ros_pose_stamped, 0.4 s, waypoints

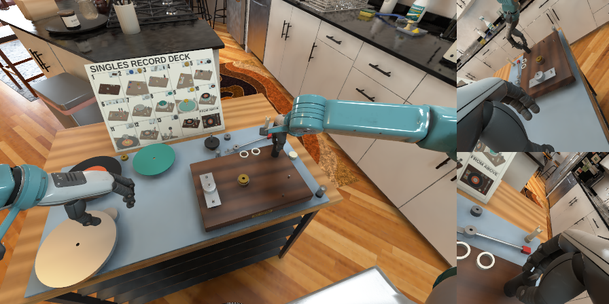R 511 -305 105, 0 0 -100, 93 -36 0, 18, tips 15 30 124, 24 63 125, 6 62 125. L 390 148 173, 1 1 -100, -41 91 0, 50, tips 15 -15 124, 24 -80 125, 6 -79 125. Base. Head -18 49. Camera 142 -24 561, 63 -20 -75, -30 -95 0
right_pose: {position: {x: 0.5107, y: -0.3047, z: 0.1049}, orientation: {x: -0.826, y: -0.564, z: 0.000, w: 0.002}}
right_gripper: {position: 0.0181}
right_thumb: {thumb_x: 0.0148, thumb_y: 0.0296, thumb_z: 0.1240}
right_index: {index_x: 0.0240, index_y: 0.0632, index_z: 0.1250}
right_middle: {middle_x: 0.0060, middle_y: 0.0621, middle_z: 0.1250}
left_pose: {position: {x: 0.3896, y: 0.1477, z: 0.1729}, orientation: {x: -0.210, y: 0.978, z: 0.003, w: 0.003}}
left_gripper: {position: 0.0497}
left_thumb: {thumb_x: 0.0149, thumb_y: -0.0148, thumb_z: 0.1241}
left_index: {index_x: 0.0242, index_y: -0.0795, index_z: 0.1254}
left_middle: {middle_x: 0.0061, middle_y: -0.0794, middle_z: 0.1251}
base: {forward: 0.0000, left: 0.0000, turn_left: 0.000}
head: {pan: -0.310, tilt: 0.848}

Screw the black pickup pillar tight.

right_pose: {position: {x: 0.5118, y: -0.3040, z: 0.1060}, orientation: {x: -0.980, y: -0.200, z: 0.001, w: -0.001}}
right_gripper: {position: 0.0033}
right_thumb: {thumb_x: 0.0172, thumb_y: 0.0452, thumb_z: 0.1194}
right_index: {index_x: 0.0226, index_y: 0.0567, index_z: 0.1227}
right_middle: {middle_x: 0.0058, middle_y: 0.0536, middle_z: 0.1215}
left_pose: {position: {x: 0.3899, y: 0.1476, z: 0.1727}, orientation: {x: -0.210, y: 0.978, z: 0.002, w: 0.003}}
left_gripper: {position: 0.0495}
left_thumb: {thumb_x: 0.0147, thumb_y: -0.0147, thumb_z: 0.1242}
left_index: {index_x: 0.0242, index_y: -0.0797, index_z: 0.1254}
left_middle: {middle_x: 0.0061, middle_y: -0.0790, middle_z: 0.1248}
base: {forward: 0.0000, left: 0.0001, turn_left: 0.000}
